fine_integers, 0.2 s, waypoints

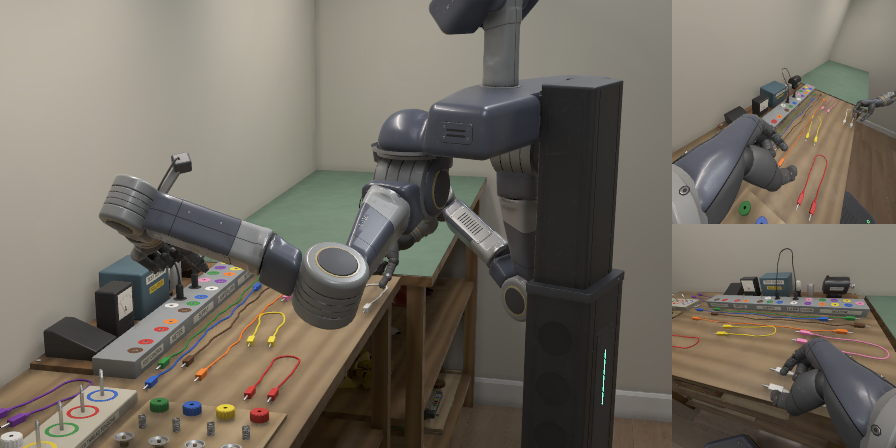R 379 -151 60, -19 62 -76, 95 30 1, 14, tips 15 26 125, 15 67 125, 6 44 74, -10 40 66, -21 39 60. L 357 420 240, -24 -67 -70, -94 34 0, 13, tips 15 -27 125, 15 -67 125, 6 -43 74, -10 -40 66, -21 -39 59. Base. Camera -703 1579 681, 55 -80 -24, -83 -56 0
37940,-15119,5977,-14859,-20397,-5607,1445,1520,2575,12466,1512,6674,12526,628,4365,7397,-980,4040,6590,-2145,3887,5954,35679,41976,24039,13974,-19931,5839,1346,1524,-2667,12466,1540,-6700,12504,617,-4327,7445,-973,-4043,6588,-2140,-3899,5939,0,0,0

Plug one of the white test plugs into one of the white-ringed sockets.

37935,-14705,3964,-14834,-20213,-5565,1435,1522,2584,12466,1511,6704,12536,622,4358,7398,-984,4042,6596,-2126,3887,5962,35671,41954,24048,13975,-19936,5842,1317,1582,-2683,12431,1527,-6703,12500,574,-4288,7388,-983,-4056,6512,-2164,-3913,5953,5,-14,3
